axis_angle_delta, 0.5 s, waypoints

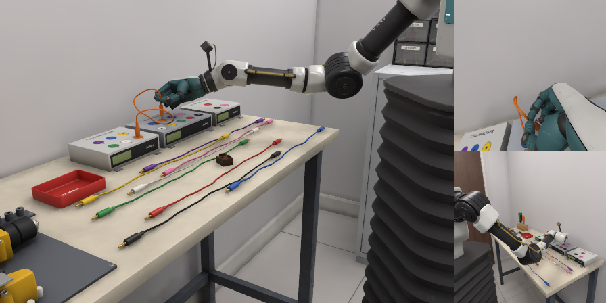R 651 -454 98, 73 54 -43, 58 -81 -3, 0, tips 17 38 107, 20 52 108, 7 44 67, -10 42 60, -22 40 55. Base. Camera 599 807 390, -11 -94 -33, -99 12 -1

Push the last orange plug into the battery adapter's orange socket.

position: -0.2 0.0 -0.6; rotation: 0.01 -1.00 -0.09 0.3; gripper: 0.0; thumb: 0.1 0.4 -0.2; index: 0.1 -0.4 -0.2; middle: 0.0 0.0 -0.2; ring: 0.0 0.0 -0.2; little: 0.1 0.0 -0.1
base: 0.0 0.0 0.0
